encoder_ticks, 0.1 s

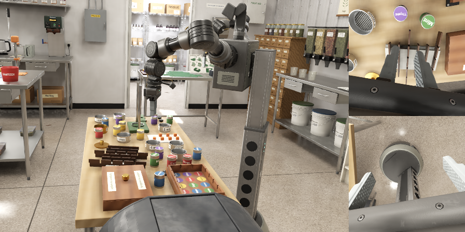R joints 161 57 -140 144 -73 31 -166, 319 -379 383, 0 0 -100, -48 -88 0, 110. L joints 16 109 -33 119 -68 9 127, 284 589 242, 0 -1 -100, -24 97 -1, 26. Torso joints 815. Base. Camera -358 1881 625, 37 -89 -26, -92 -40 6
3879,2702,455,3684,1222,2400,158,110,2234,3284,1676,3405,1276,2147,3491,26,815,0,0,2048

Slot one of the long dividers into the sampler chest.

3878,2699,456,3684,1223,2400,161,110,2212,3245,1642,3273,1295,2139,3408,26,815,0,0,2048
